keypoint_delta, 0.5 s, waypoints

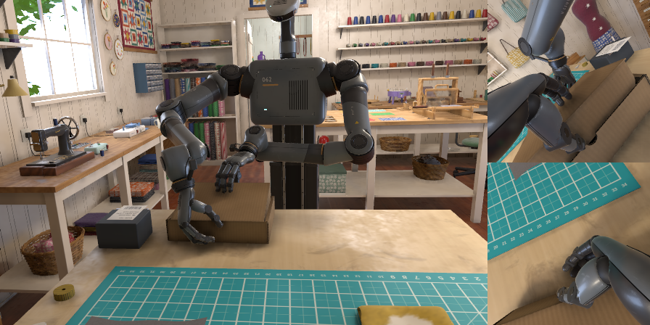R -101 423 940, 77 64 2, -54 67 -52, 28, tips 15 23 124, 25 68 125, 6 68 125, -14 68 121. L -64 372 1144, -19 92 -35, 45 40 80, 70, tips 15 -4 124, 28 -91 125, 6 -90 125, -16 -90 121. Base. Camera 470, -1 24 97, 100 4 0

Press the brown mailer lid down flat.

R500500501502497502498503498t499497500i500501500m500500500r500500500 L498496493517502530507515510t501505500i501498500m500496500r500497500 B500500500
